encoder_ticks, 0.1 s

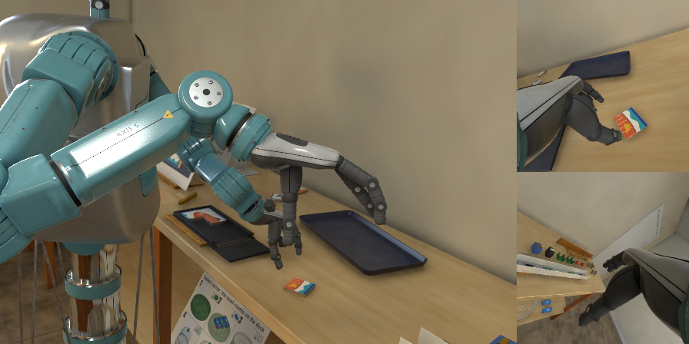R joints -21 61 39 134 36 -71 35, 411 -480 333, 36 -22 -91, 89 -21 40, 96, tips 15 -12 123, 21 106 124, 4 106 125. L joints 39 -3 -76 81 -9 -97 128, 448 -47 66, 32 -24 -92, -65 -76 -2, 46, tips 15 -5 124, 15 -88 126, 6 -44 74. Torso joints 439. Base. Camera 245 -1034 572, 11 95 -29, 99 -10 7
1809,2744,2487,3573,2454,1243,2451,96,15,-12,123,21,106,124,4,106,125,2497,2013,1181,2968,1944,940,3503,46,15,-5,124,15,-88,126,6,-44,74,439,0,0,2048

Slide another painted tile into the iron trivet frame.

1809,2744,2488,3574,2455,1243,2450,96,15,-12,123,21,106,124,4,106,125,2514,1981,1148,2906,1977,951,3582,46,15,-5,124,15,-87,126,7,-44,74,439,0,0,2048
